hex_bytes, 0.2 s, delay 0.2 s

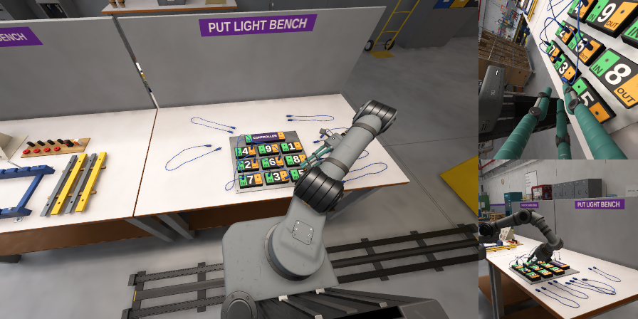R 312 681 434, -76 56 -33, -19 30 94, 29. Base. Head -8 55. Camera 785, 0 82 57, 100 0 0

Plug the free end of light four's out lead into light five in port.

80482E914800800800CBE800800800800800
